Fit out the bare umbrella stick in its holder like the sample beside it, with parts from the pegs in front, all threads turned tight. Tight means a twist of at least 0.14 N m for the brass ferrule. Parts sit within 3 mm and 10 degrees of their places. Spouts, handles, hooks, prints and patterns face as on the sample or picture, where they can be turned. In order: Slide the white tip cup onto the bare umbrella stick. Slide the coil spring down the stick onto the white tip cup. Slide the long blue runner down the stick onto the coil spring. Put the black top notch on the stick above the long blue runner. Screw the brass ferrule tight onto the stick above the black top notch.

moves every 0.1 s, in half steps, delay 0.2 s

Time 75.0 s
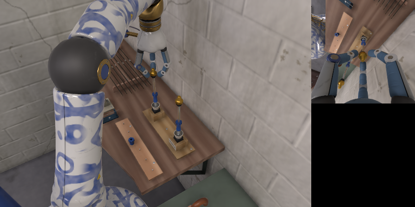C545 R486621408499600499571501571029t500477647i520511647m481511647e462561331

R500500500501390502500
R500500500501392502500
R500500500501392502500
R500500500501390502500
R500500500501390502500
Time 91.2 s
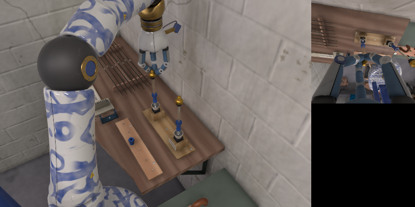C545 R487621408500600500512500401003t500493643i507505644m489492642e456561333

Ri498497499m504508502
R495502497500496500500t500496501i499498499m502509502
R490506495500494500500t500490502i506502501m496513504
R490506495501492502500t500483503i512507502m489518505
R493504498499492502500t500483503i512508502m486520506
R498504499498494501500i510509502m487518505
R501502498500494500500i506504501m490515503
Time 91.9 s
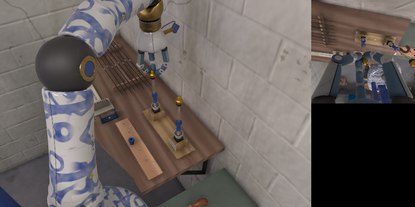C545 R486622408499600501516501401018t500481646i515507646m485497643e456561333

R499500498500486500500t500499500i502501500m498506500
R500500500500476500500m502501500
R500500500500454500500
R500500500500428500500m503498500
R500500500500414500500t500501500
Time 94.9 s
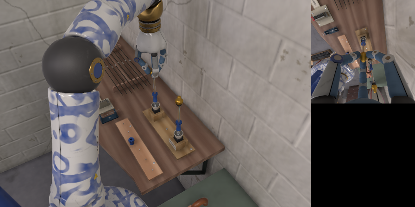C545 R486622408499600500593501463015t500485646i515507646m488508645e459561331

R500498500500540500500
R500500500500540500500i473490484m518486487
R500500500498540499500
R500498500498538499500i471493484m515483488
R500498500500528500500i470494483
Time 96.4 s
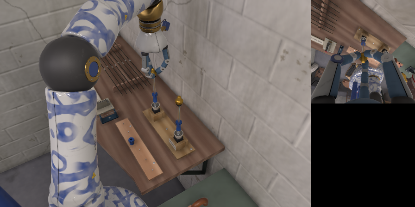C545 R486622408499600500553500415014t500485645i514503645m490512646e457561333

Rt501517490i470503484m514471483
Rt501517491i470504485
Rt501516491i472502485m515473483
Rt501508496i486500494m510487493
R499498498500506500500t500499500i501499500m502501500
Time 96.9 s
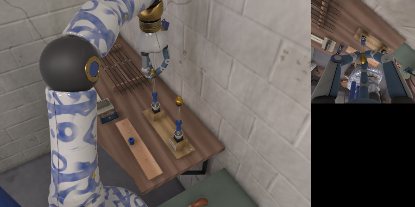C545 R486622408499600499554500416014t500485645i513504645m487511646e457561333

R499498498500508500500i502500500m501501500
R500500500500506500500t500498500i501501500m500501500
R500500500500506500500t500498500i501502500m498500500
R500500500500506500500t500497500i502503500m497501500
R500494500500504500500t500491500i508508500m489503499
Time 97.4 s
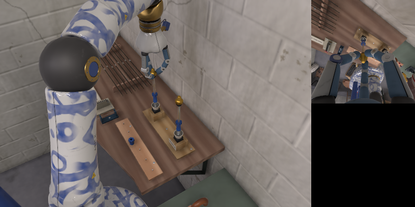C545 R486622408499600499550500413020t500483646i517504645m487514647e457561333

R500484500t500490501i509509501m489503500
R499470498506500498500t500491501i507508501m491501500
R498456494511500497500
R497446490517500493500m498499500
R496444487524500491500
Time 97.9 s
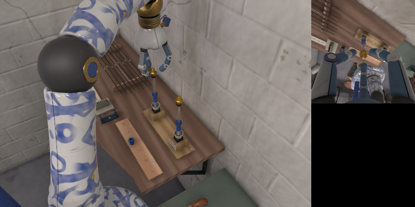C545 R486617408500600502548502412041t500472647i525513646m476516646e457561332

R494442481529500491500
R493440475529500491500i500501500
R493448475525500493500
R493458475519500494500
R495472483511500497500
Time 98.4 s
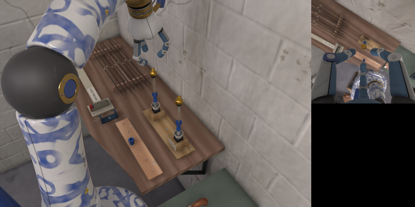C545 R484601403508596528549520415043t500471647i525515646m475515646e454553310

R495488491
hold
R500500500
hold
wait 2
R501502502
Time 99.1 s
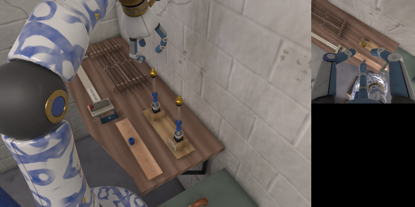C545 R483597400509594532549524416043t500471647i525515646m475515646e453552304

hold
hold
hold
hold
hold
hold
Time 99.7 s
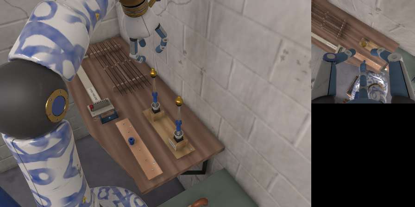C545 R483597401509594532549524416043t500471647i525515646m475515646e453553304

hold
hold
hold
hold
hold
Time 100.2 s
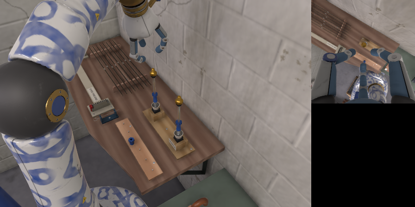C545 R483597401509594532549524416043t500471647i525515646m475515646e453553304

done
